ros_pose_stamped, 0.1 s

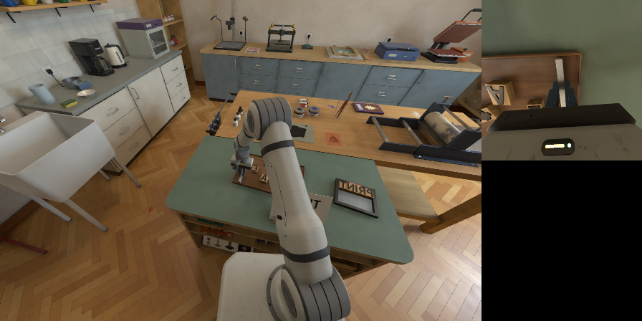R 604 182 28, 0 0 -100, 22 97 0, 11. Base. Camera 4 155 769, 69 4 -73, 6 -100 0
pose: {position: {x: 0.6037, y: 0.1819, z: 0.0284}, orientation: {x: 0.112, y: 0.994, z: 0.002, w: 0.000}}
gripper: {position: 0.0111}
base: {forward: 0.0000, left: 0.0000, turn_left: 0.000}

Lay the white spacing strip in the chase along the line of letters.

pose: {position: {x: 0.6029, y: 0.1819, z: 0.0407}, orientation: {x: 0.112, y: 0.994, z: 0.002, w: 0.001}}
gripper: {position: 0.0061}
base: {forward: 0.0001, left: 0.0000, turn_left: 0.000}
